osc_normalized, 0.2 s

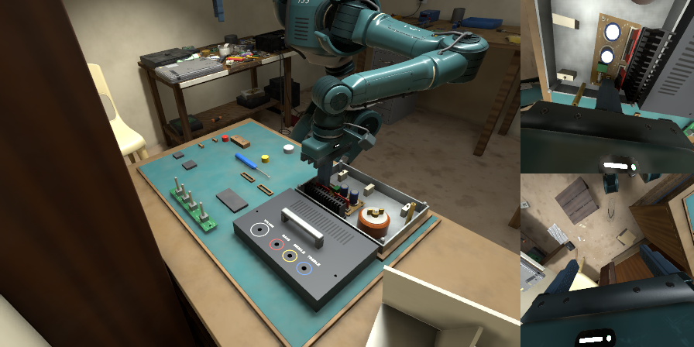R 356 -216 307, 0 0 -100, 0 100 0, 110. L 249 547 46, 1 0 -100, 91 41 1, 0. Base. Camera 501 1058 477, -16 -80 -58, -97 24 -6

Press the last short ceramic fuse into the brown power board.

[0.000, 0.000, 0.000, 0.000, 0.000, 0.000, -1.00, 0.001, 0.006, 0.005, 0.000, 0.000, 0.000, 1.00, 0.000, 0.000, 0.000]
